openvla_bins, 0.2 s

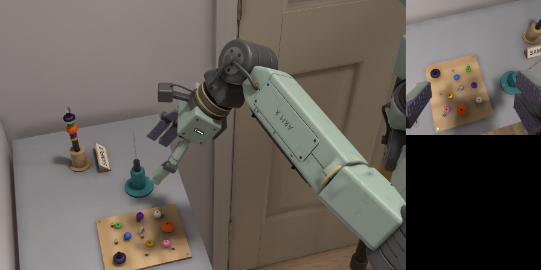R -78 37 1040, -60 59 54, 0 -67 74, 90. Base. Camera 914, 0 -74 -68

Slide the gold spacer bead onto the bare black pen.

123 133 128 128 125 122 191 128 128 128
